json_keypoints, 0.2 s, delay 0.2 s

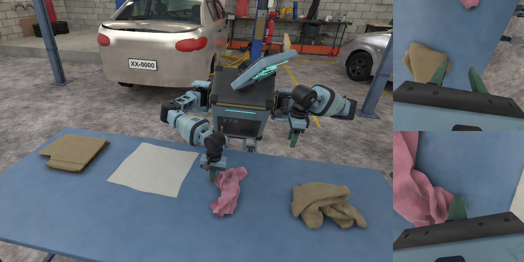R 583 -86 834, 0 0 -100, 1 -100 0, 0. L 496 233 1039, -2 0 -100, -100 -1 2, 50. Base. Camera 1420 1 1588, -84 -17 -51, -21 98 2
{"right": {"points": [583.8, -86.5, 954.1, 583.4, -75.9, 834.1, 583.5, -95.9, 834.0]}, "left": {"points": [497.6, 232.4, 1159.3, 460.7, 232.5, 1039.9, 530.9, 233.1, 1038.8]}, "base": [0.0, 0.0, 0.000]}

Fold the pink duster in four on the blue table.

{"right": {"points": [582.0, -113.1, 951.1, 581.3, -102.9, 831.1, 581.4, -122.9, 831.1]}, "left": {"points": [498.1, 232.1, 1159.1, 461.2, 232.2, 1039.7, 531.4, 232.8, 1038.6]}, "base": [0.0, -0.1, 0.000]}
